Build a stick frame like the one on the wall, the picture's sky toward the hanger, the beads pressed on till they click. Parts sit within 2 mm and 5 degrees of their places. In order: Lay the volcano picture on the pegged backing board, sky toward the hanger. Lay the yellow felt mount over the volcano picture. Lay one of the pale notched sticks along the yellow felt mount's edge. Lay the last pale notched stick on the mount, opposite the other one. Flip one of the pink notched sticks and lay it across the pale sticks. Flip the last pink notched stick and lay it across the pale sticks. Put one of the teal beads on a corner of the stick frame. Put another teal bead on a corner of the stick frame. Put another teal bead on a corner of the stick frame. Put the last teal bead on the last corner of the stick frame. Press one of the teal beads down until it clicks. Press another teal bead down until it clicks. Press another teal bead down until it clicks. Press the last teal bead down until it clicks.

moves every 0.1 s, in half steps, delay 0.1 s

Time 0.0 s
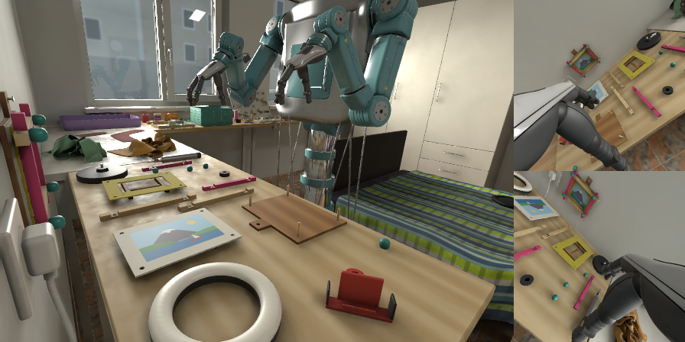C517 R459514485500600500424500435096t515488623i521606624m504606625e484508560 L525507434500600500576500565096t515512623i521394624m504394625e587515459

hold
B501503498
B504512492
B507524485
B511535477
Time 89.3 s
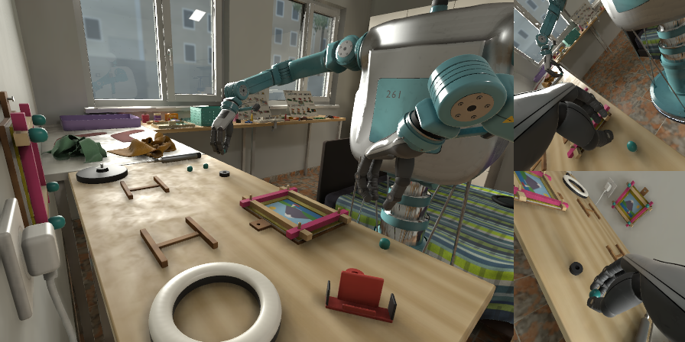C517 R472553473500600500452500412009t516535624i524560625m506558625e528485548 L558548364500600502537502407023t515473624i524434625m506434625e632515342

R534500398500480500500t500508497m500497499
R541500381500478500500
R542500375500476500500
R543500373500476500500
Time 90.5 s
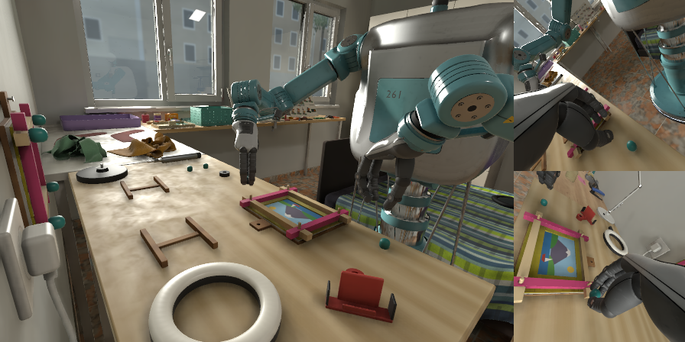C517 R497554399501600501499501400009t515535623i524560625m506559625e518514490 L558548364501600502537502407023t515473624i524434625m506434625e632515342

R511512467498494499500
R505510487
hold
hold
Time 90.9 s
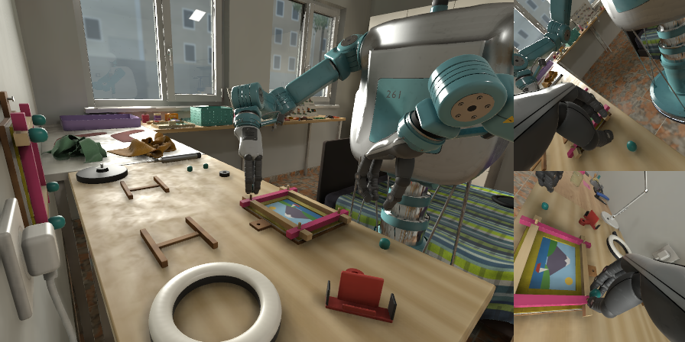C517 R499556395501600500502500400009t515535623i524560625m506559625e519514486 L558548364500600502537502407023t515473624i524434625m506434625e632515342

hold
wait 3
R497500501
hold
hold
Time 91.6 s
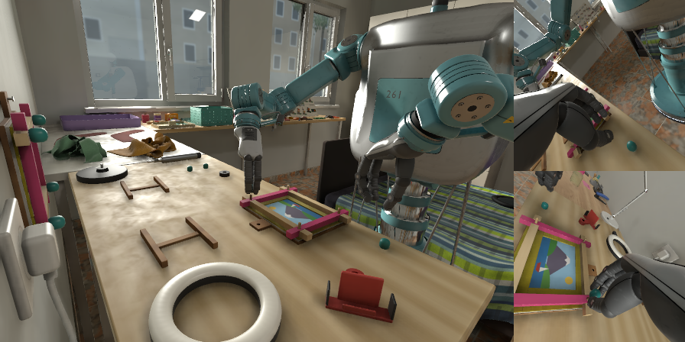C517 R498556395501600500501500400009t515535623i524560625m506559625e519514486 L558548364500600502537502407023t515473624i524434625m506434625e632515342

hold
R500502500
R498504499
R498508499
R500508500
R500508500
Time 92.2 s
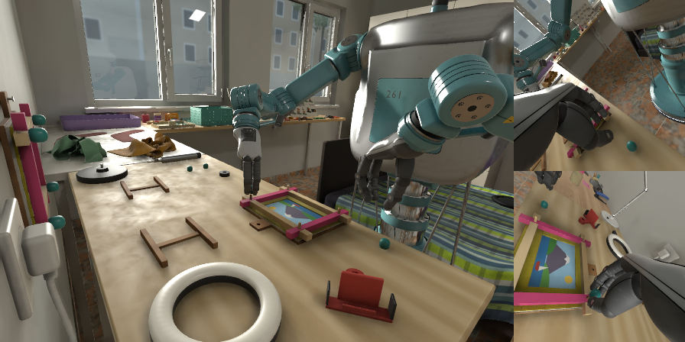C517 R498557395501600500501500400009t515535623i524560625m506559625e519515486 L558548364500600502537502407023t515473624i524434625m506434625e632515342

R500508500
R501510498
R500512500
hold
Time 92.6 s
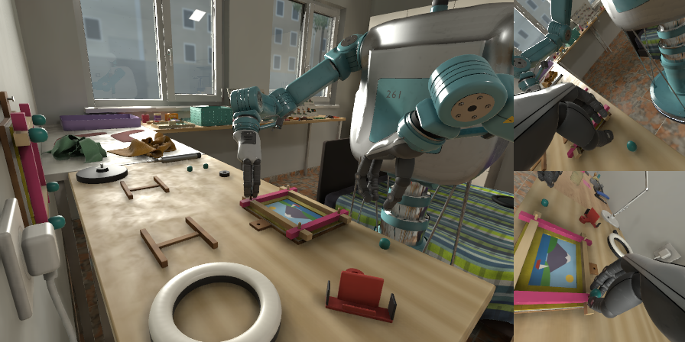C517 R498559395501600500502500400009t515535623i524560625m506559625e520515486 L558548364500600502537502407023t515473624i524434625m506434625e632515342

R500504500
hold
hold
hold
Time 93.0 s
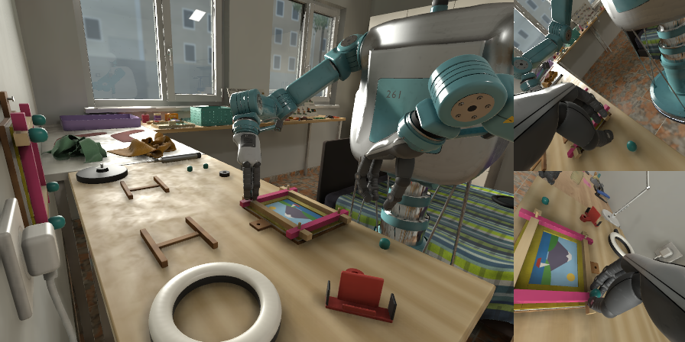C517 R498560395501600500501500400009t515535623i524560625m506559625e520515486 L558548364500600502537502407023t515473624i524434625m506434625e632515342

Rt500504499i500498499m500498499 L501502498500490500500t500502500i500498500m500497500
Rt500501500i500499500m500499500 L502504496500480500500
Rt500499500i500501500m500501500 L506506494500466500500i500498500
Rt500498500i500502500m500502500 L505508491498454499500
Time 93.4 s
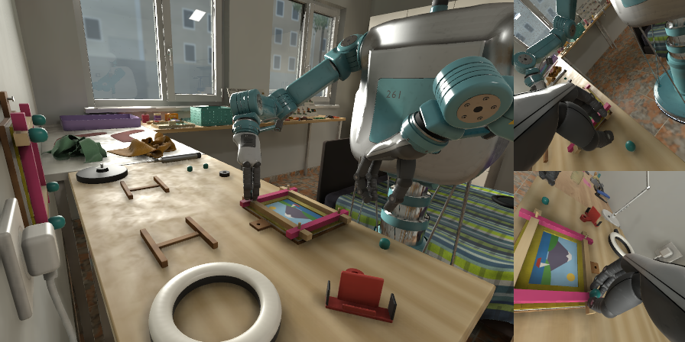C517 R498560395501600500502500400011t515534624i524561625m506559625e520515486 L558548363500600502549502413027t515474624i524432625m506431625e636516342

Rt500498500i500502500m500503500 L506508492498446499500
R499496502t500498500i500503500m500503500 L505508491500440500500
R496482507t500495500i500504500m500506500 L506508489500438500500
R491470518500502500500t500497500i500502500m500504500 L506510489499440502500
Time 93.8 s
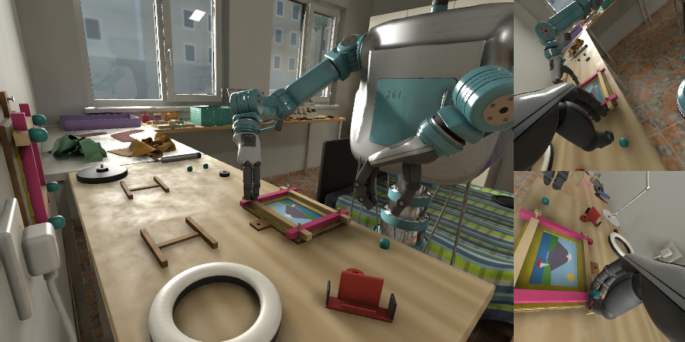C517 R498558396501600500502500400018t515531624i524564625m506564625e519515487 L559550361500600502581501441028t515474624i524432625m506431625e646519342

R474472549500506500500t500495500i500504500m500505500 L506510492497440501500
R458480582500508500500t500496501 L506510492498440499500
R447490603500510500500e489482589 L505508491500442500500
R442498609500510500500 L505510491500446500500
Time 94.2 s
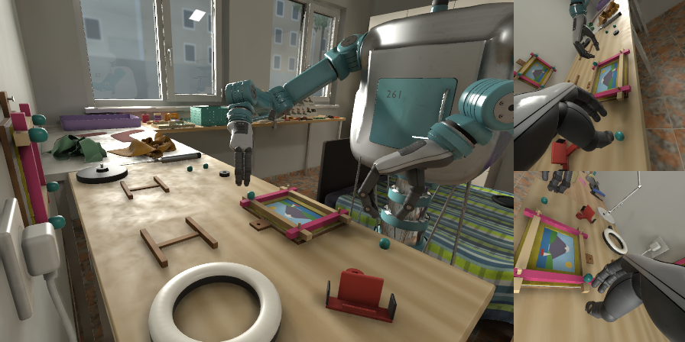C517 R490554410501600500496500400028t514526624i524568625m507568625e517512500 L560552359499600501598501480028t515474624i524432625m506431625e653523345

R441502611500510500500 L506514494500454500500
R442500612500510500500 L505516496500464500500
R442500612502510501500 L502520496498476499500
R441500611502510501500 L501522498498488499500
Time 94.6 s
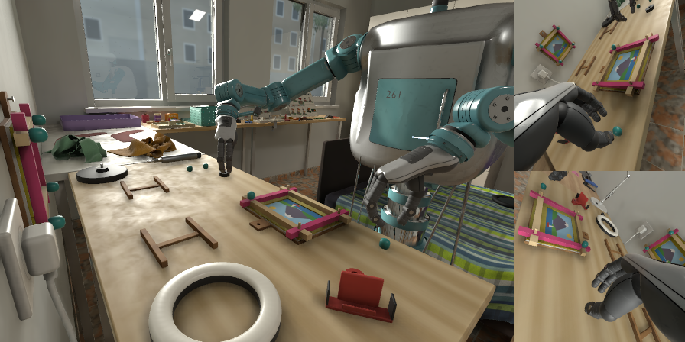C517 R478554434500600500489500401028t514525625i524568625m507568625e518508517 L561555358499600500600501507028t515474624i524432625m506431625e655527349

R442502609501512498500 L500516500
R442502609501512498500
R445500607500510500500 L500500500500500500500
R448502602502510501500
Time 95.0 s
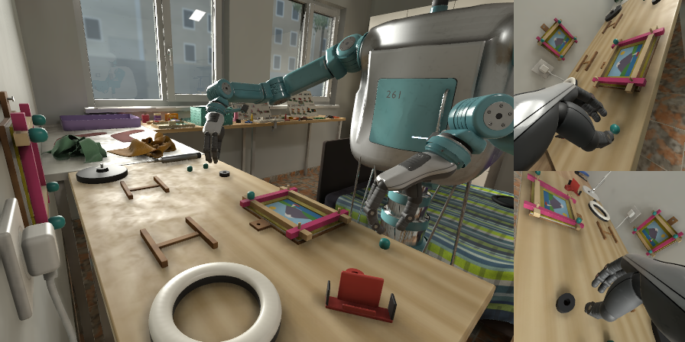C517 R466554457501600499481500402028t514525625i524568625m507568625e520502529 L561557358499600500600501509028t515474624i524432625m506431625e655528350

R454506586502508501500
R463510569500506500500
R476518544500504500500
R488520523
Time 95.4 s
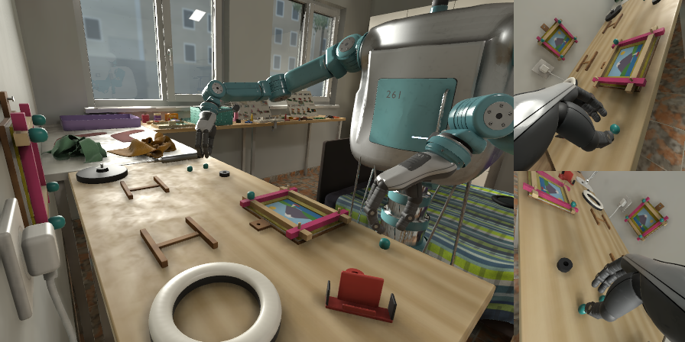C517 R458556472501600499476499403028t514525625i524568625m507568625e521501532 L561557358499600500600501509028t515474624i524432625m506431625e655528350

R496514507
hold
hold
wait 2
R500512500
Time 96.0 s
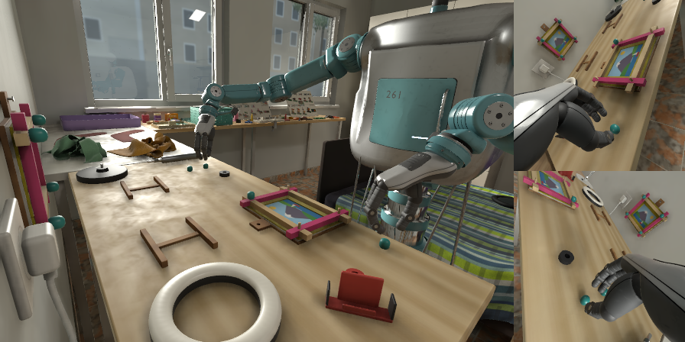C517 R457558473500600500476500403028t514525625i524568625m507568625e521501532 L561557358499600500600501509028t515474624i524432625m506431625e655528350

R498522499502502501500
R498532499
R500532500t501504500i500498500m500497500
R500528500t501510500i500492500m500492500
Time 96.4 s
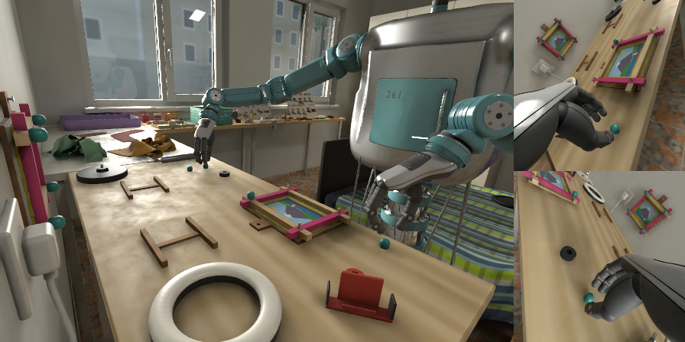C517 R457564473500600500475500403027t515526625i524568625m507568625e522504530 L561557358499600500600501509028t515474624i524432625m506431625e655528350

R500520500t500506500i500489500m500489500
Rt500505500i500495500m500495500
R500504500t500505500i499495500m500495500
Rt500505498i499500499m500500499
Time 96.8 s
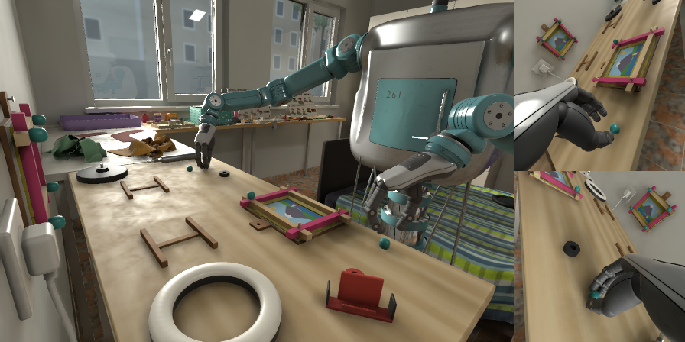C517 R457566473500600500475500403012t515533625i524560626m507559626e522505529 L561557358499600500600501509028t515474624i524432625m506431625e655528350

Rt501508497i499498499m500498498
Rt501510496i499496498m499497497
hold
Rt500508498m500495499
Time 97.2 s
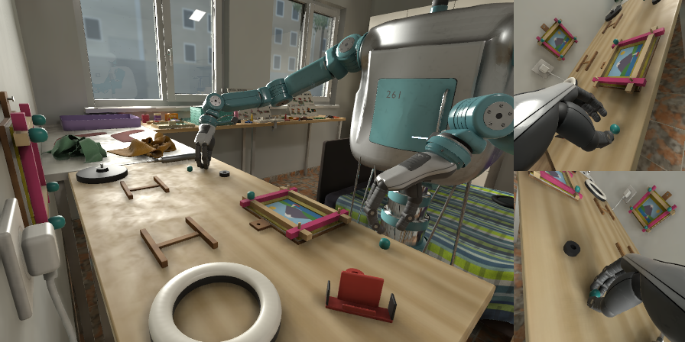C517 R457566473500600500475500403010t516535624i524560625m506560624e522505529 L561557358499600500600501509028t515474624i524432625m506431625e655528350

R500498500t500507498
R500488500i499495499
R500478500m500496498
R500466500
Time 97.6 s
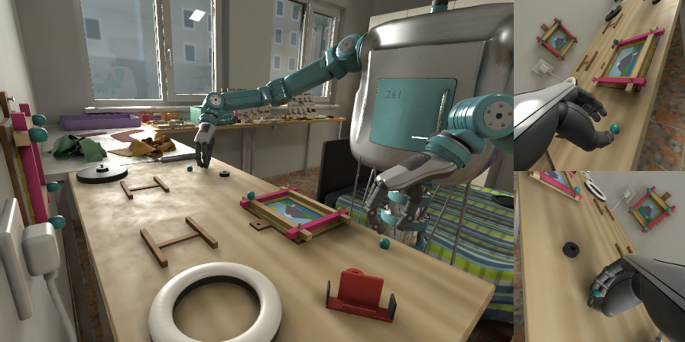C517 R457564473500600500475500403009t515535624i524559625m506559625e522504530 L561557358499600500600501509028t515474624i524432625m506431625e655528350

R500460500
R500462500
R500472500e495482509
R500486500
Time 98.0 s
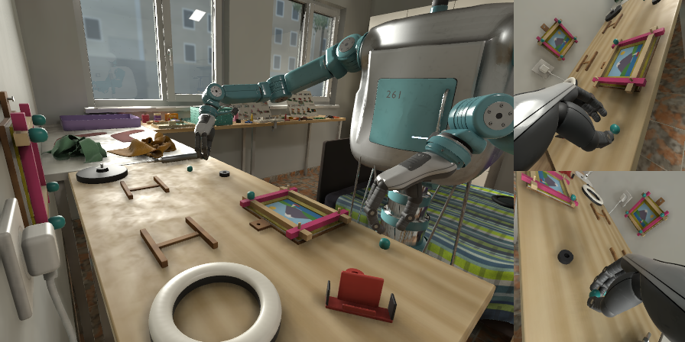C517 R457557473500600500475500403009t515535624i524559625m506559625e521501532 L561557358499600500600501509028t515474624i524432625m506431625e655528350

hold
hold
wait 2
R512492490
R526486477500498500500
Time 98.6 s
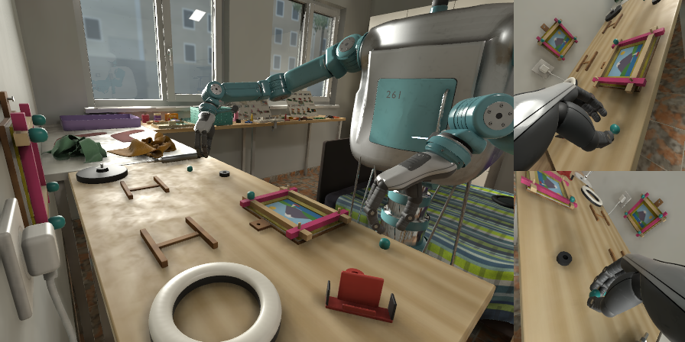C517 R457556473500600500475500403009t515535624i524559625m506559625e521500532 L561557358499600500600501509028t515474624i524432625m506431625e655528350

R549486456500494500500
R568492436500490500500
R583498424498490499500
R589500418498490499500
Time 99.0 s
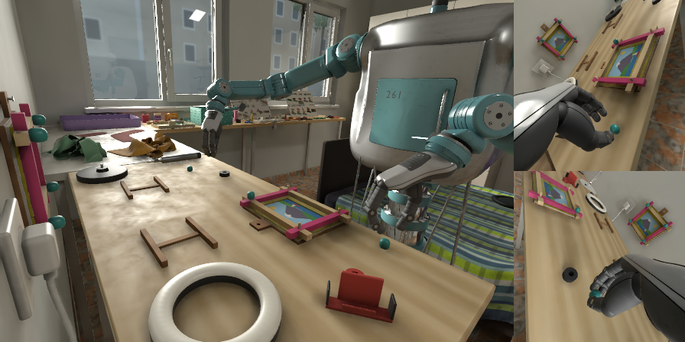C517 R469554462500600501480501402009t515535624i524559625m506559625e523500535 L561557358499600500600501509028t515474624i524432625m506431625e655528350

R592500417499490497500
R593500416500488500500
R592498417500488500500
R592500417498488499500
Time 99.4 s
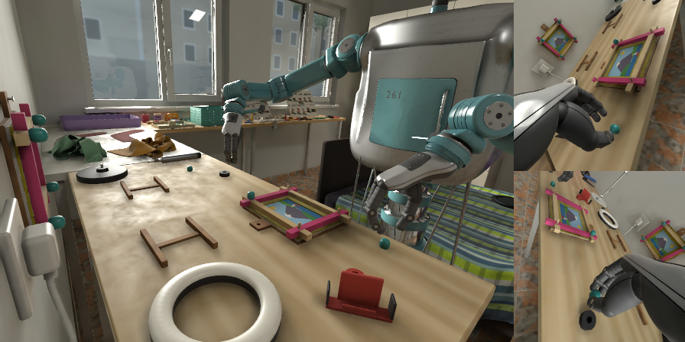C517 R488554445500600501488501401009t515535624i524559625m506559625e523504531 L561557358499600500600501509028t515474624i524432625m506431625e655528350

R590500416498490499500
R590500416498490499500t499507498
R588498420498490499500
R582500426500490500500
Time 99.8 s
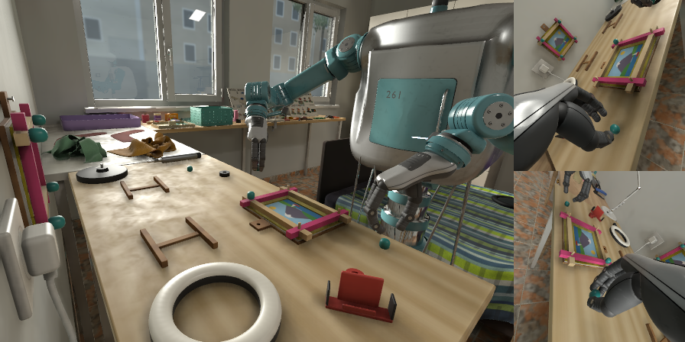C517 R507554427500600500495500400009t515535624i524559625m506559625e522513519 L561557358499600500600501509028t515474624i524432625m506431625e655528350

R570502437500492500500
R555504448500494500500
R538510466501496498500
R522512480500496500500
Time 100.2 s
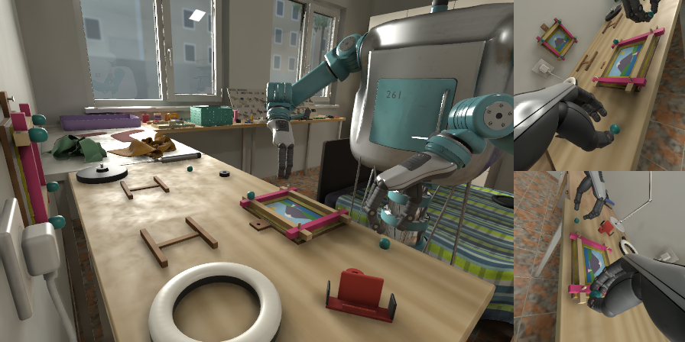C517 R521554415500600500500500400009t515535624i524559625m506559625e523519509 L561557358499600500600501509028t515474624i524432625m506431625e655528350

R509510491
hold
hold
hold
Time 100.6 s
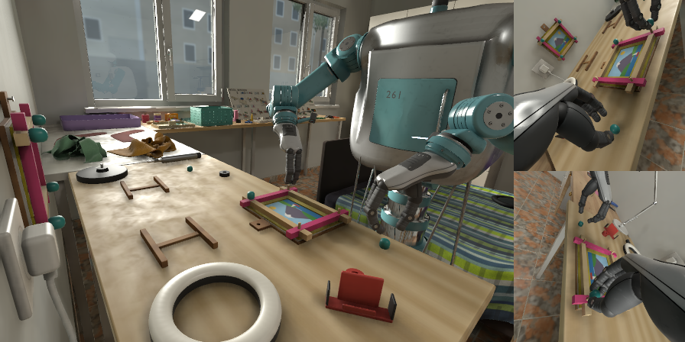C517 R523556413500600500502500400009t515535624i524559625m506559625e524519508 L561557358499600500600501509028t515474624i524432625m506431625e655528350

R497502501
R497504501
R497506501
R497508501
R500510500
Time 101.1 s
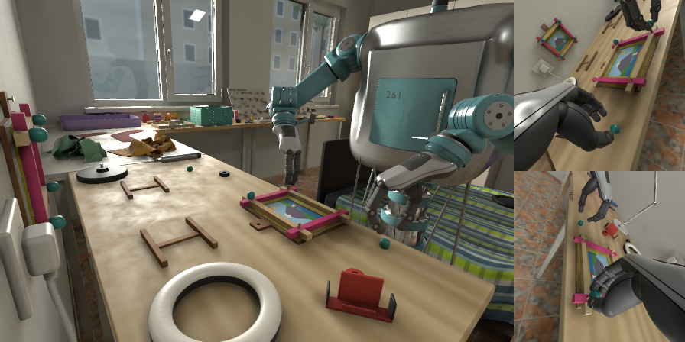C517 R522557413500600500502500400009t515535624i524559625m506559625e524520508 L561557358499600500600501509028t515474624i524432625m506431625e655528350

R500510500
R500510500
R500512500
R500500500
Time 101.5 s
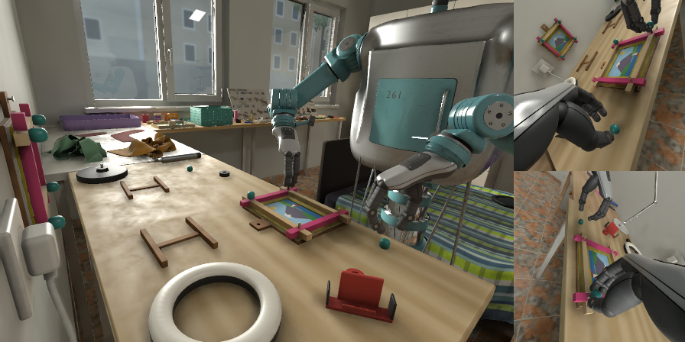C517 R522558413500600500502500400009t514534624i524558625m506559624e524520508 L561557358499600500600501509028t515474624i524432625m506431625e655528350

hold
R500498500
hold
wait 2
R500496500
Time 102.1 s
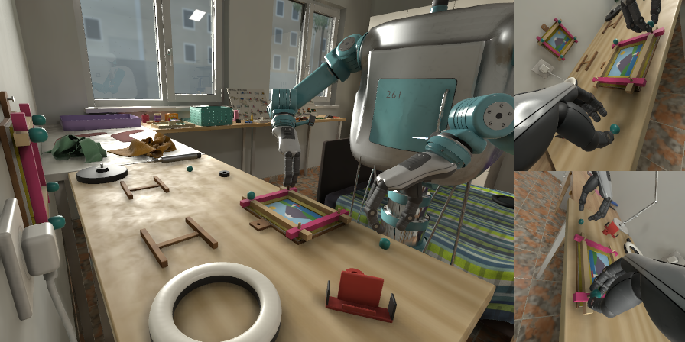C517 R522558413500600500502500400010t514534624i524559625m506559624e524520508 L561557358499600500600501509028t515474624i524432625m506431625e655528350

R500492500
R500492500
R500494500
R500496500
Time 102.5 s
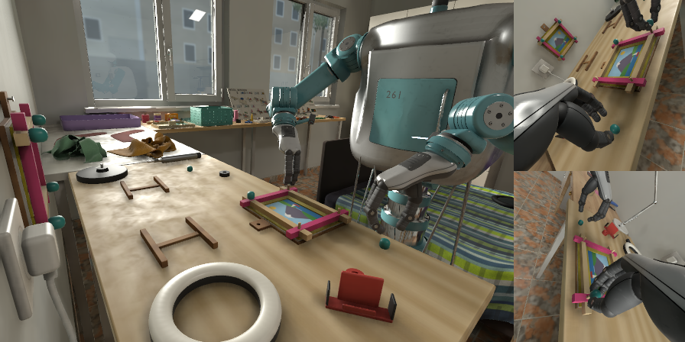C517 R522556413500600500502500400010t514534624i524559625m506559624e524520508 L561557358499600500600501509028t515474624i524432625m506431625e655528350

Rm500497499
hold
hold
hold
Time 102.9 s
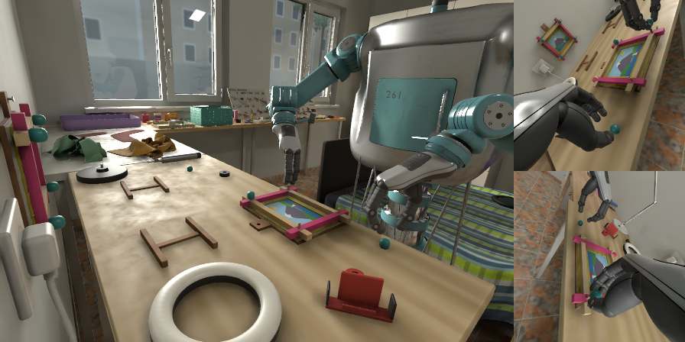C517 R522556413500600500502500400010t514534624i524559625m506559625e524519508 L561557358499600500600501509028t515474624i524432625m506431625e655528350

hold
Rt502508498
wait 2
R503500499
R503502499
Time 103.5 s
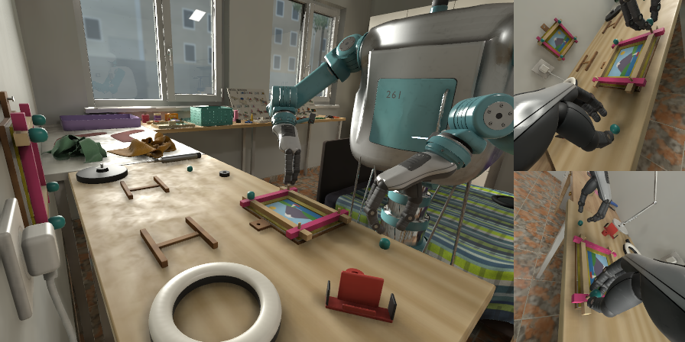C517 R522556413500600500502500400010t515535624i524559625m506559625e524519508 L561557358499600500600501509028t515474624i524432625m506431625e655528350

R503506499
R500508500
R500510500
R500510500
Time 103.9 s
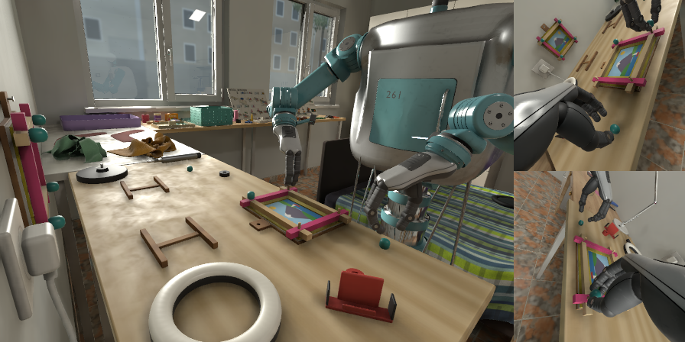C517 R522557413500600500502500400010t515535624i524559625m506559625e524520508 L561557358499600500600501509028t515474624i524432625m506431625e655528350

R500510500
R500510500
R502508501
R502504501
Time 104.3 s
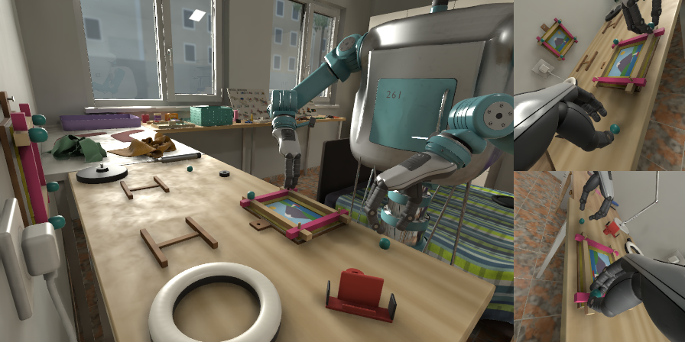C517 R522559413500600500502500400009t515535624i524559625m506559625e525521508 L561557358499600500600501509028t515474624i524432625m506431625e655528350

hold
hold
R500502500t500504499i500498499m500499500 L500512500
Rt500499500i500499500m500499500 L500524500
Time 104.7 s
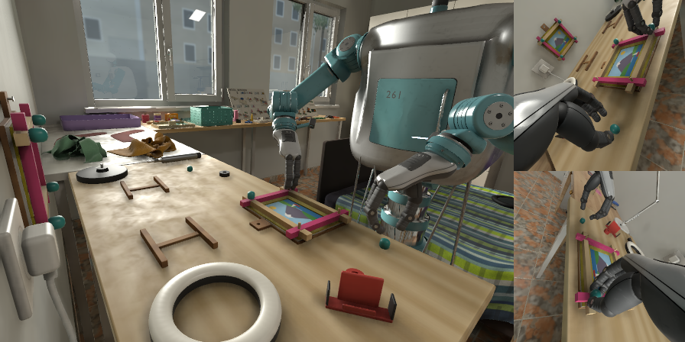C517 R523560413500600500502500400010t515535624i524559625m506559625e525521508 L561558358499600500600501509028t515474624i524432625m506431625e655528350

Ri500501500m500501500 L500534500500498500500
Rt500498500i500502500m500502500 L501536503t500498500i500502500m500503500
R500498500t500498500i500503500m500503500 L502530501t500493500i500508500m500509500
R499494502t500497500i500503500m500503500 L500520500i500507500m501506500
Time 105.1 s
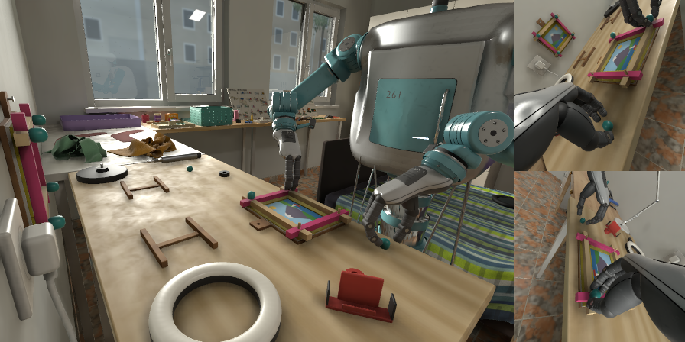C517 R523560413500600500502500400014t515532624i524561625m506562625e525521508 L561565358499600500600501510022t515472624i524435625m506435626e657530352

R493480505500502500500t500495500i500506500m500506500 L500512500t501496499i500502499m500502499
R480470512500504500500t500498500i500502500m500502500 Lt500501501i500502500m500502500
R449472532500510500500t500496500i500504500m500504500 Lt500498500i500504500m500505500
R420480552501516498500 Lt500498501i500503501
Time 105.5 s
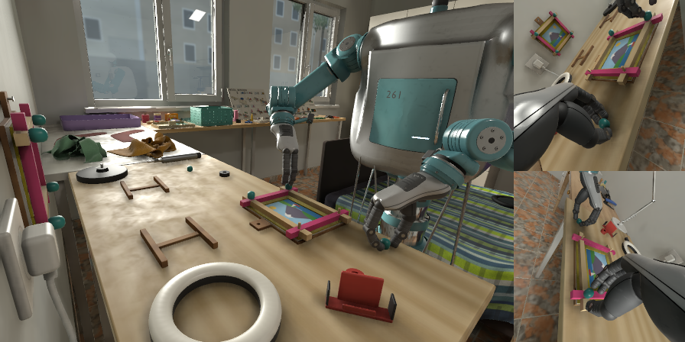C517 R518555416500600500498500400022t515528624i524566625m507566625e523518511 L561566358499600500600501510014t515468624i524439625m506440625e657530352

R399492566501520498500 Lt500496500i500504500
R393498570500520500500 Lt501498499i500501499m500500499
R392500571500522500500 Lt501494498i499502499m500502499
R392500571500522500500t501499500 L498500499t502490497i499504498m500504498
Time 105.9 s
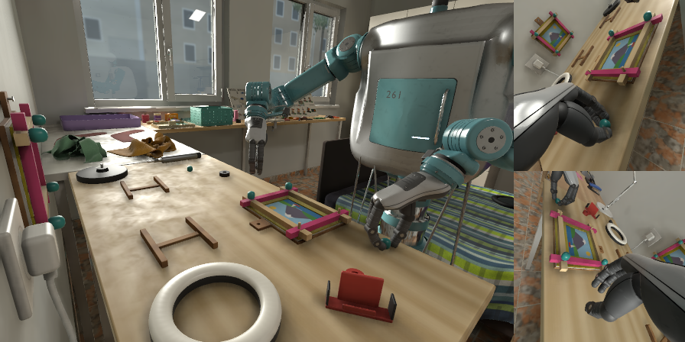C517 R496554430501600500483500401027t515526624i524568625m507568625e522510522 L561566358499600500600501510011t515467624i524441625m506441625e657530352

R392500571500522500500 L498490499
R392502571499522502500t500499500 L500478500i499505498m499505498
R391500573501522503500 L501466498
R392500571502522501500 L501460498t501491498i499505499
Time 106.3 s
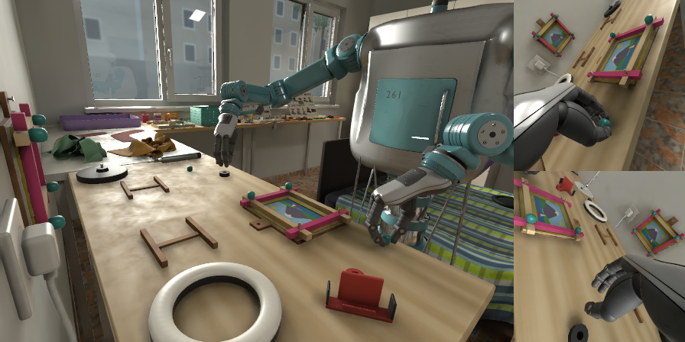C517 R473554446501600500468500405028t515525624i524568625m507568625e521506527 L561562358499600500599501510009t515466624i524441625m506443625e656529351

R395500569500520500500 L500464500m500503499
R400502564500520500500 L500474500
R414506556502518501500 L500486500
R431510545502514501500
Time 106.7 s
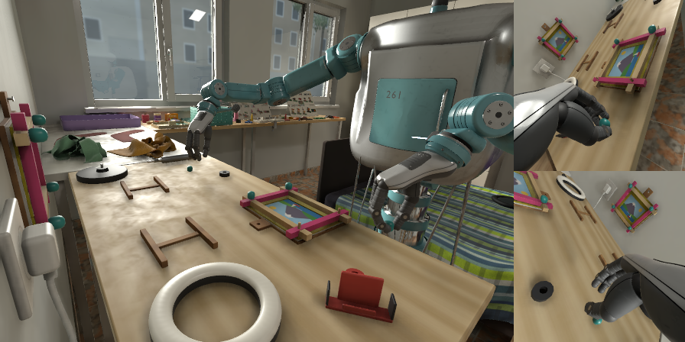C517 R454554458501600499456500410028t515525624i524568625m507568625e519504525 L561557358499600500600501510009t515466624i524441626m506442625e655528350

R457518529501508503500
R478522516501504503500
R493516505
hold
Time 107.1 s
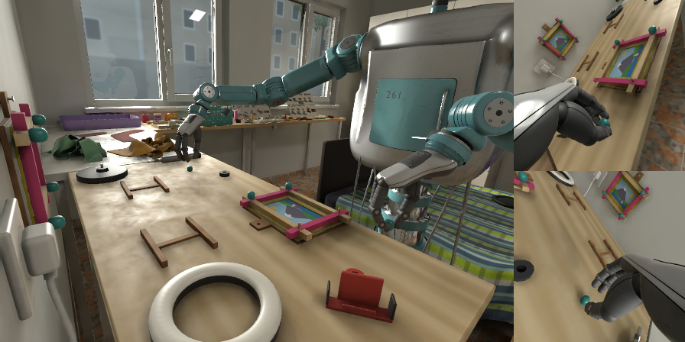C517 R446558463500600500451500413028t515525624i524568625m507568625e517505520 L561556358499600500600501510009t515466624i524441626m506442625e655528350

hold
hold
L491488513500496500500t500492497
L480480530500490500500
L463482557500482500500
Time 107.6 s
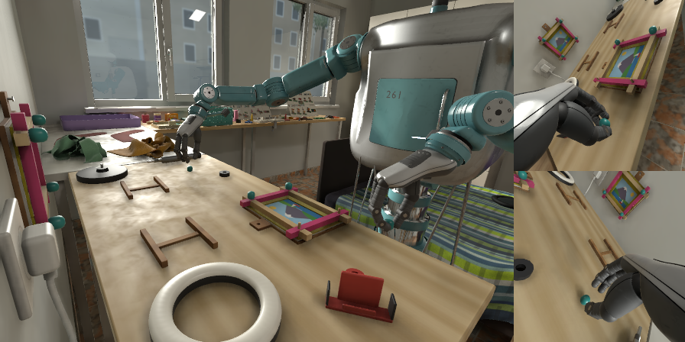C517 R446558463500600500451500413028t515525624i524568625m507568625e517505520 L560555360499600500599501512009t515466624i524441626m506442625e652529351

L449492579500474500500
L445498582500474500500
L451504571500478500500
L467508548500484500500
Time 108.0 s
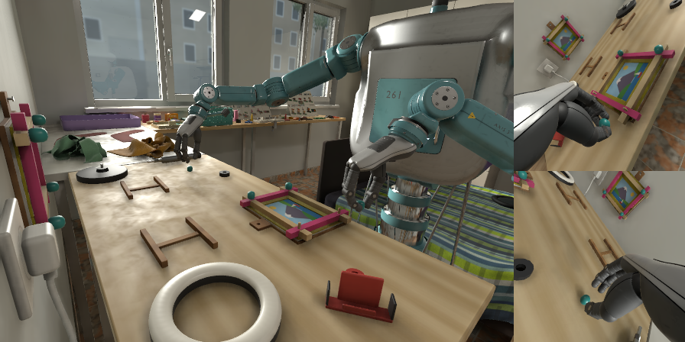C517 R446558463500600500451500413028t515525624i524568625m507568625e517505520 L550553375500600500596500528009t515466624i524441625m506442625e636534362

L482512529500490500500
L492510514
hold
hold
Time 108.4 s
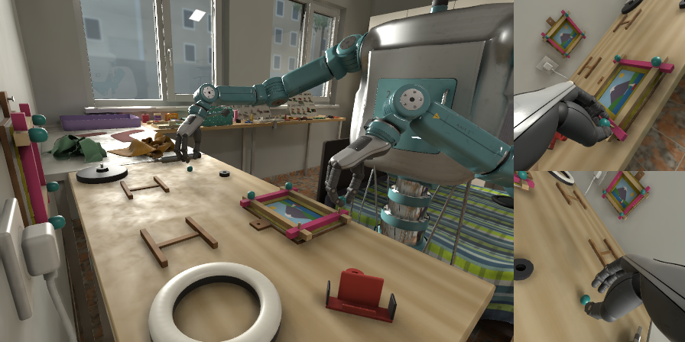C517 R446558463500600500451500413028t515525624i524568625m507568625e517505520 L547555380500600500594500535009t515466624i524441625m506442625e633536366

hold
L499502497
L498508499
L498512499
L498512499
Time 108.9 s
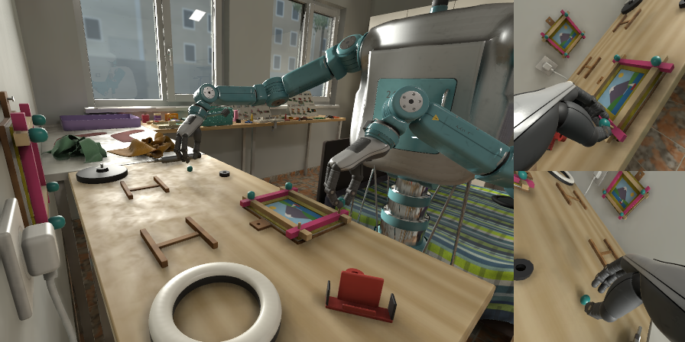C517 R446558463500600500451500413028t515525624i524568625m507568625e517505520 L546557380499600500594500534009t515466624i524441625m506442625e633536366

L501510498
L500510500
L500510500i498506498
L500510500
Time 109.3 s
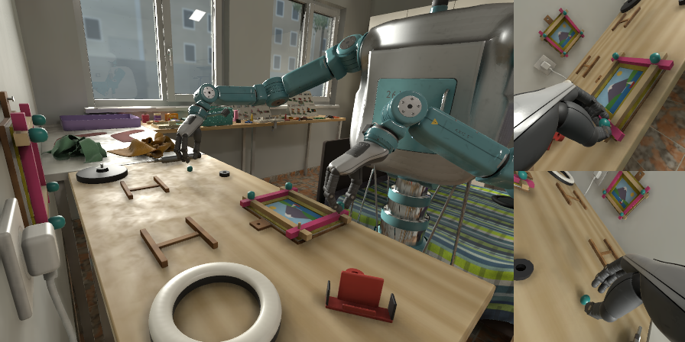C517 R446558463500600500451500413028t515525624i524568625m507568625e517505520 L546559380500600500594500534009t515466624i524441625m506442625e634536366

hold
L500504500
hold
hold
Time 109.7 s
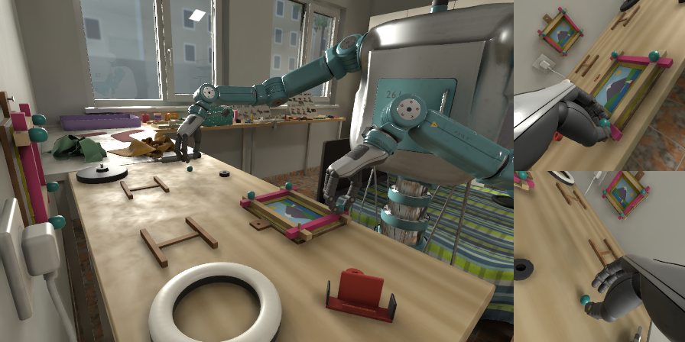C517 R446558463500600500451500413028t515525624i524568625m507568625e517505520 L546560380500600500594500534009t515466624i523441625m506442625e635536367

hold
R498510499 Lt500496499i500503499m500502499
R498520499 L501502498t500499500i500501500m500501500
R498530499 Lt500501500i500499500m500499500
R500534500t500502500i500497500m500498500 L500500500t500501500i499498500m500498500
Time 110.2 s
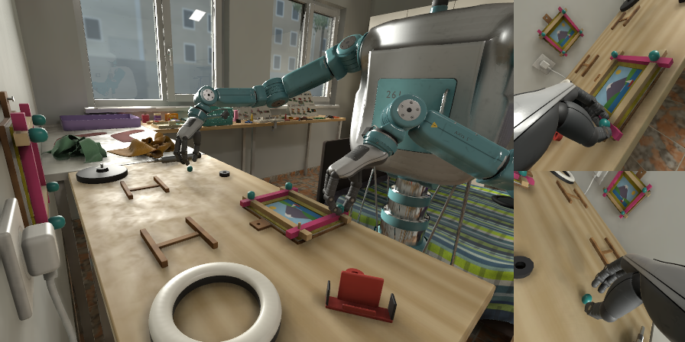C517 R446562463500600500451500413028t515525624i524568625m507568625e517506519 L546560380499600500594500534011t515467624i524440626m506442625e635536367

R500528500t500508500i500491500m500492500 L500498500t500502500i499498500m500497500
R500520500t500507500i500494500m500494500 L500494500t500503500i500497500m500497500
R500510500t500504499i499498499m500498499 L501480498t500506500i500493500m500492500
Rt500500501i500497500m500498500 L504468493i501494500
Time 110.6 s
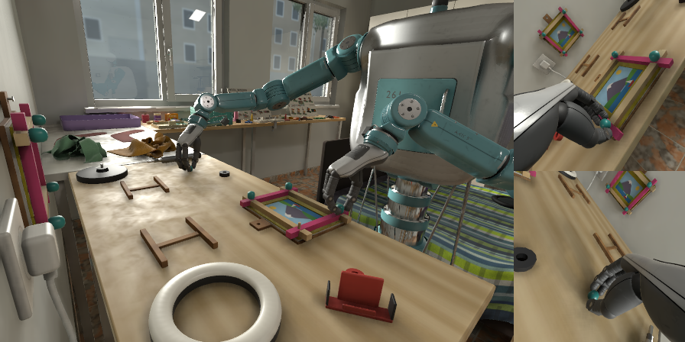C517 R446566463500600500451500413015t515532624i524561625m507562625e518508517 L546558380499600500594500534019t515471624i523436626m506437625e634536366

Rt500503500i500495500m500496500 L523464469t500503500
Ri500496500 L544466444502500501500i500499500
Rt500501500i500499500m500499500 L556472425
Rt500505498i499498499 L559478423e564478448
